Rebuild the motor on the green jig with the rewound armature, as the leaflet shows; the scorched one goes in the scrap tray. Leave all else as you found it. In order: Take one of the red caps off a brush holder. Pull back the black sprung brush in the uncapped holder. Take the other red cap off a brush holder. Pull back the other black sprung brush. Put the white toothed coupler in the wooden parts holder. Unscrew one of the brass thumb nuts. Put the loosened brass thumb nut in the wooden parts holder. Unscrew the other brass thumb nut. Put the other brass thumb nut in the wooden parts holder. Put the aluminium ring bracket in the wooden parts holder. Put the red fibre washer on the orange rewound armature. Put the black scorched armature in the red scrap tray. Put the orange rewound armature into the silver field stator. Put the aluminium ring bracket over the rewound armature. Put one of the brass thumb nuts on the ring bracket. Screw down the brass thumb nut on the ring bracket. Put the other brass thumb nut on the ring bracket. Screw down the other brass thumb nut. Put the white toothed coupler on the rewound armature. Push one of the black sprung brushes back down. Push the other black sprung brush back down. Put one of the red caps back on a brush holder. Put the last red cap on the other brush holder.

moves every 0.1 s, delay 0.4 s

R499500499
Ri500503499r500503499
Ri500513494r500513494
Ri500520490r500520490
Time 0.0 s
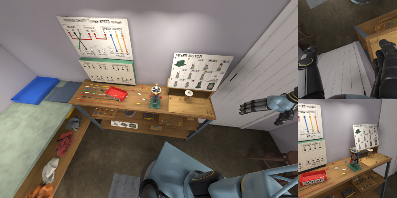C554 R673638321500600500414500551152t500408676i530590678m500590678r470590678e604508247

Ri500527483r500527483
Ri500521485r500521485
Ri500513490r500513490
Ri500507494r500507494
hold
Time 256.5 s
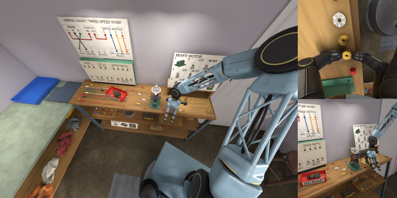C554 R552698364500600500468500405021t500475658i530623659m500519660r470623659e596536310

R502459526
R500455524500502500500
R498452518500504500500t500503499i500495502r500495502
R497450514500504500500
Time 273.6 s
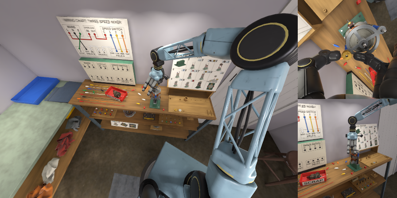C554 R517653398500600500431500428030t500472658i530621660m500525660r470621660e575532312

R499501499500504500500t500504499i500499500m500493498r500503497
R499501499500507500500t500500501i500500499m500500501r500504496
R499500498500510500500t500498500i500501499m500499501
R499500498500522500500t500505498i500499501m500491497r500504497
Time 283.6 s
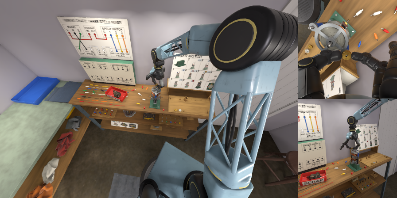C554 R517653399500600499443501582021t500475658i530609669m500519660r470609668e556526305

R499500498501453500500t500497500i500504497r500504497
R500501498500453500500t500500499i500511493r500511493
R500501499500452500500t500501500i500513490m500501500r500513491
R500500499500452500500i500511491m500501500r500511492
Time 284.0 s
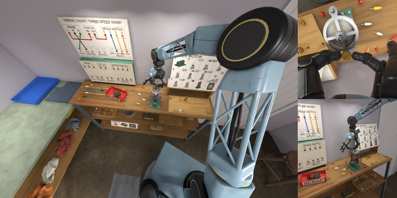C554 R516653398500600499405500531025t500473658i530607670m500521660r470607671e562527308

R500500498500456500500t500501500r500506495e523514512
R500501498500473500500t500501500i500505496r500504496
R500501499500490500500
Ri500505496r500502498
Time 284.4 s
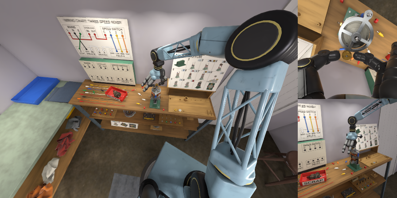C554 R516653398500600500408500461030t500471657i530618663m500525660r470618663e570530310

Ri500504496r500505496
Rt500502500i500503497m500498500r500504496
R499500499500503500500t500505500m500495500
R499500499500505500500
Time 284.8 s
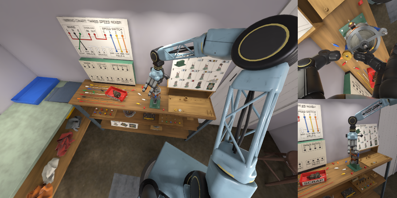C554 R516653398500600500432500426030t500472658i530620661m500525660r470621660e576532312

R500500499500507500500t500505498i500502498m500491496r500498502
R500500498500511500500t500512493i500499501m500480488r500494505
R499500498500526500500t500515492i500495504m500477486r500493506
R499500499500540500500t500513493i500493505m500482489r500492506
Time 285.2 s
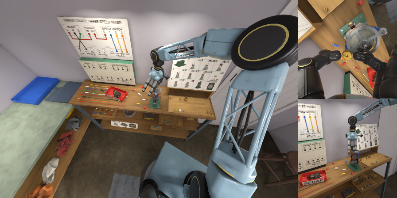C554 R516653398501600500432500427028t500473658i530621660m500524660r470624658e575532312

R499499499500547500500t500512495i500492506m500483492r500492506
R500499499500548500500t500510496i500492505m500487494r500492506
R500499499500548499500t500507497i500492505m500490496r500492505
R500500499501547499500t500505499i500493505m500494498r500492505
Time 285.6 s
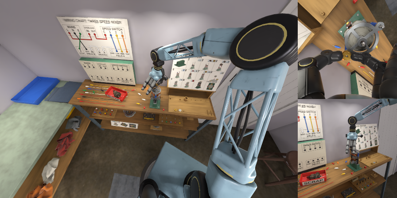C554 R516653398500600500417500444017t500477656i530618663m500518658r470619661e573531311

R499500499501547500500t500503499i500492504m500496499r500492505
R500500499500546500500t500502499i500496502m500498499r500492505
R500501499500546500500t500502499i500501499m500498499
R500500499500540499500t500501500i500500499m500499500r500499500
